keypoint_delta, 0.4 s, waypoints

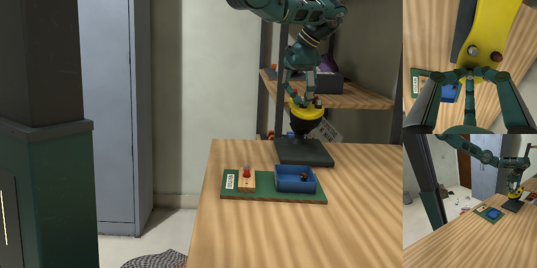R 288 201 1170, 11 99 8, 94 -8 -33, 16, tips 0 -16 153, 15 8 152, -14 8 152. Base. Camera 1207, 0 25 97, 100 -1 0

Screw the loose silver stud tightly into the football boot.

R500501500524497504480502495t500507498i494496498m506496498 B500500500
